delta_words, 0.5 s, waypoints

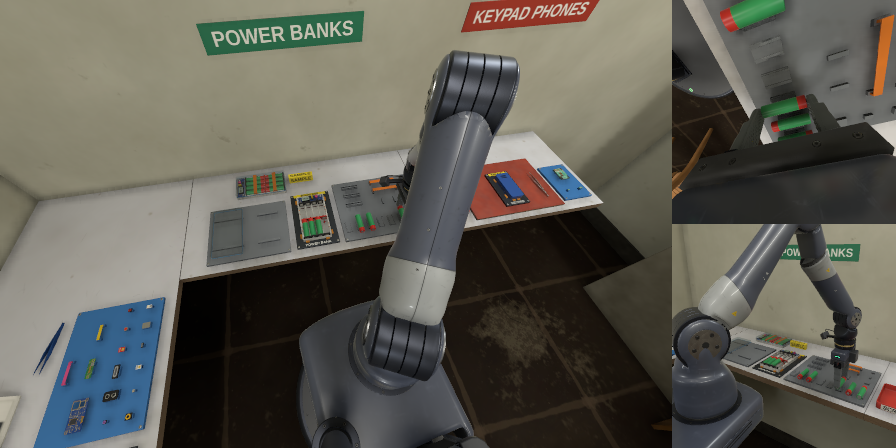R 224 696 518, 0 100 0, -20 0 98, 64. Base. Camera 1525, 0 83 56, 100 0 0

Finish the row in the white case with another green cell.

R left 183 up 17 near 26 tipaway 3 close 8 B500500500
